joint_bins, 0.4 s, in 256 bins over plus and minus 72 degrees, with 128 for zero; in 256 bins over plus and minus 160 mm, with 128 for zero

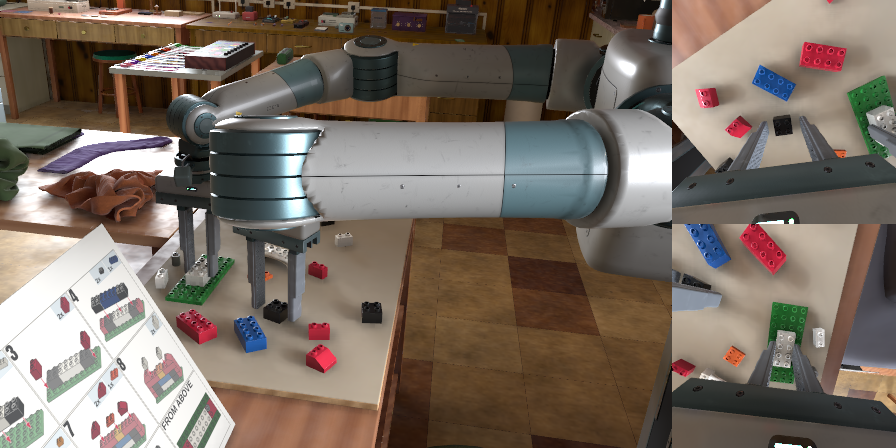R joints 90 -1 -102 53 -83 79 -41, 730 46 39, 1 1 -100, 100 7 1, 30. L joints 93 30 -105 107 88 -76 152, 567 116 32, 0 0 -100, 96 -26 0, 58. Torso joints 630. Base. Camera 254 974 580, 23 -89 -41, -96 -26 3

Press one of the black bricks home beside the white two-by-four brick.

128 128 128 128 128 128 128 116 128 128 128 128 128 128 128 41 128 128 128 128
